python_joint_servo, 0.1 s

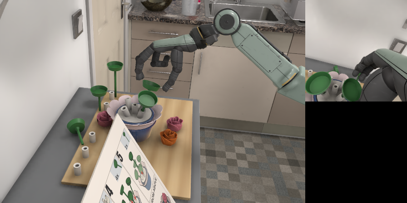R joints 4 3 121 19 -72 5, 613 69 178, 23 33 -92, 97 -2 24, 64, tips 19 15 148, 31 97 150, 8 97 150, -13 51 71. Torso joints 788. Camera 359 838 603, 27 -81 -52, -94 -34 5
arm.servo_j([0.065, 0.049, 2.103, 0.325, -1.264, 0.079])
arm.gripper.move(0.064)
arm.move_thumb(0.019, 0.015, 0.148)
arm.move_index(0.031, 0.097, 0.150)
arm.move_middle(0.008, 0.097, 0.150)
arm.move_ring(-0.013, 0.051, 0.071)
torso.move(0.788)

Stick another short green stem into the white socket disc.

arm.servo_j([0.085, 0.076, 2.174, 0.329, -1.363, 0.077])
arm.gripper.move(0.070)
arm.move_thumb(0.019, 0.012, 0.148)
arm.move_index(0.031, 0.101, 0.150)
arm.move_middle(0.008, 0.100, 0.150)
arm.move_ring(-0.013, 0.050, 0.077)
